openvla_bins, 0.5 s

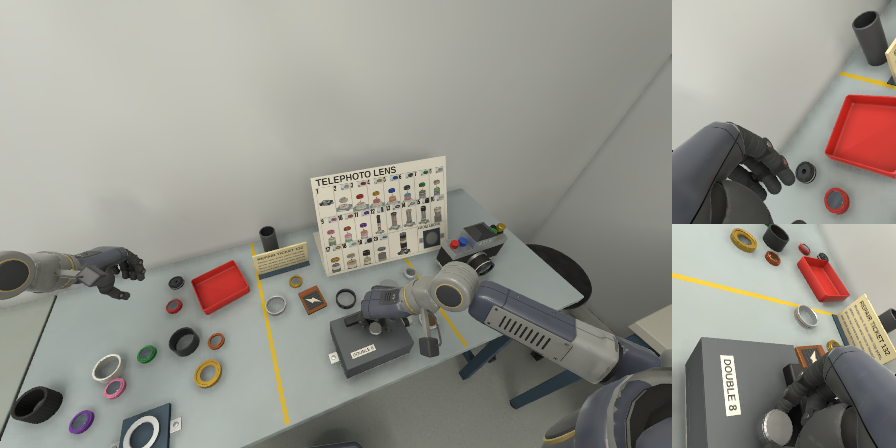R 90 238 625, 0 70 71, -96 -21 20, 13, tips 12 27 125, 16 66 125, 7 45 69, -10 42 62, -22 41 56. L -445 132 587, 0 70 71, -6 71 -70, 31, tips 15 -24 124, 21 -69 125, 4 -70 125, -12 -70 122, -28 -72 110. Base. Camera 702, 0 -71 -71

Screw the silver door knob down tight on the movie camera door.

128 128 128 128 128 128 42 114 116 131 137 140 131 128 128 128 128 128 128 128 128 128 128 128 128 128 128 128 82 128 128 128 128 128 128 128 128 128 128 128 128 128 128 128 128 128 128
